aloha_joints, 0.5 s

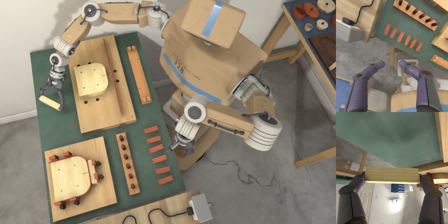R joints 85 55 -111 63 -20 11 1, 609 -463 108, 67 21 -71, -30 95 0, 109, tips 0 -63 146, 0 63 147. L joints 135 22 -106 102 -84 40 -104, 362 187 333, 0 0 -100, 0 -100 0, 32, tips 0 24 146, 0 -24 147. Torso joints 565. Base. Camera 631 294 1327, -31 -23 -92, -70 71 6
[2.351, 0.386, -1.856, 1.777, -1.460, 0.696, -1.816, 0.25, 0.000, 0.024, 0.146, 0.000, -0.024, 0.147, 1.488, 0.962, -1.941, 1.106, -0.345, 0.186, 0.015, 0.87, 0.000, -0.063, 0.146, 0.000, 0.063, 0.147, 0.565, 0.000, 0.000, 0.000]

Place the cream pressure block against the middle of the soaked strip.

[2.351, 0.385, -1.857, 1.774, -1.460, 0.696, -1.818, 0.26, 0.000, 0.025, 0.147, 0.000, -0.024, 0.147, 1.487, 0.958, -1.940, 1.100, -0.347, 0.191, 0.017, 0.75, 0.000, -0.034, 0.148, 0.000, 0.017, 0.145, 0.565, -0.030, 0.094, -0.090]
